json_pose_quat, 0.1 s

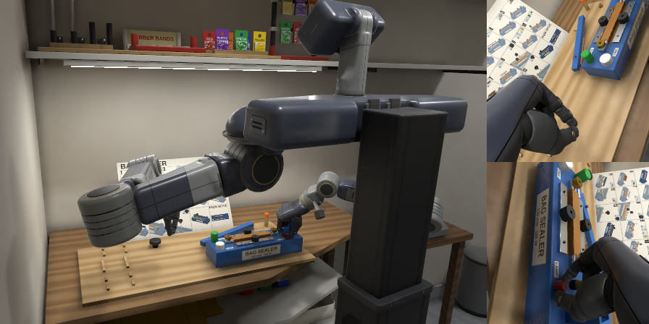R 401 -141 86, 28 -20 -94, 58 81 0, 4, tips 16 34 124, 16 61 125, 7 45 63, -10 43 56, -22 42 51. L 403 272 180, 0 0 -100, -71 70 0, 0, tips 14 -39 124, 17 -50 125, 7 -44 68, -10 -41 61, -22 -40 55. Base. Camera -609 642 657, 83 -49 -25, -50 -86 3
{"right": {"position": [0.401, -0.141, 0.086], "rotation": [0.165, 0.300, 0.938, -0.054], "gripper": 0.004, "thumb": [0.016, 0.034, 0.124], "index": [0.016, 0.061, 0.125], "middle": [0.007, 0.045, 0.063], "ring": [-0.010, 0.043, 0.056], "little": [-0.022, 0.042, 0.051]}, "left": {"position": [0.403, 0.272, 0.180], "rotation": [0.001, 0.384, -0.923, 0.002], "gripper": 0.000, "thumb": [0.014, -0.039, 0.124], "index": [0.017, -0.050, 0.125], "middle": [0.007, -0.044, 0.068], "ring": [-0.010, -0.041, 0.061], "little": [-0.022, -0.040, 0.055]}, "base": [0.000, 0.000, 0.000]}

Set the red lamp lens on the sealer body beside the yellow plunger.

{"right": {"gripper": 0.007, "thumb": [0.015, 0.031, 0.124], "index": [0.017, 0.064, 0.125], "little": [-0.021, 0.042, 0.051]}, "left": {"position": [0.403, 0.272, 0.179], "thumb": [0.015, -0.043, 0.123], "index": [0.018, -0.048, 0.124], "little": [-0.021, -0.041, 0.055]}}
